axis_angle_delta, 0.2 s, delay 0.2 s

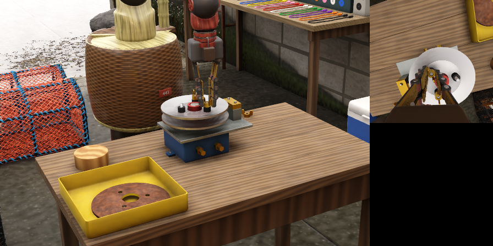R 686 -223 169, 1 0 -100, -47 -88 0, 19. Base. Camera 1846 -1271 727, -71 59 -37, 65 76 -4

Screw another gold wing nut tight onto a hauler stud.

position: -0.1 0.0 0.0; rotation: 0.01 0.00 -1.00 5.3; gripper: 0.1
base: 0.0 0.0 0.0
